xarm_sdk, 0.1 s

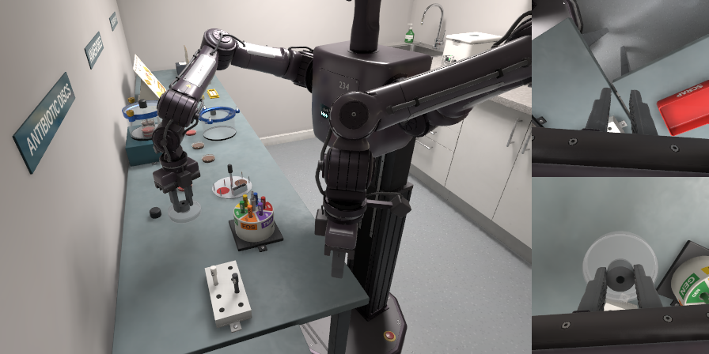R 579 -90 149, 0 0 -100, -96 -27 0, 30. L 414 359 223, 0 0 -100, 70 71 0, 21. Base. Camera 732 690 695, -40 -75 -53, -87 49 -4
right.set_servo_cartesian([579.0, -89.8, 149.4, -179.8, 0.0, -74.1])
right.set_gripper_position(234)
left.set_servo_cartesian([413.7, 359.4, 222.7, 179.9, 0.2, 135.2])
left.set_gripper_position(165)
base.move(0.0, 0.0, 0.0)

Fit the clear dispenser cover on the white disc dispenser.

right.set_servo_cartesian([532.3, -76.9, 174.8, -180.1, 0.1, -65.3])
right.set_gripper_position(0)
left.set_servo_cartesian([414.0, 359.6, 222.7, 179.8, 0.2, 135.2])
base.move(0.0, 0.1, 0.0)
